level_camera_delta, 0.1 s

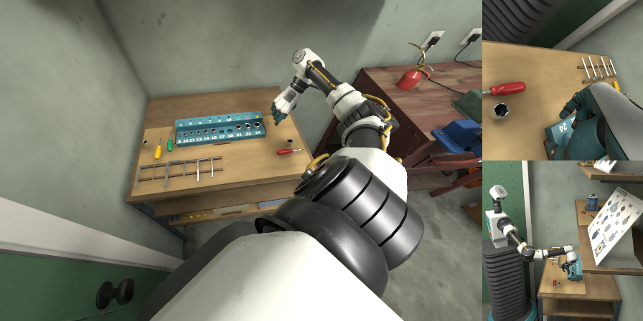R 169 527 573, -11 98 17, -67 5 -74, 23, tips 15 21 124, 16 73 125, 6 43 74, -10 40 66, -21 39 59. Base. Head -43 55. Camera 658, 0 83 57, 100 0 0

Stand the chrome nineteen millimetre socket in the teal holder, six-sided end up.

R519505486499481503499t500500500i500499500m500500500r500500500l500500500 B500500500 E500499
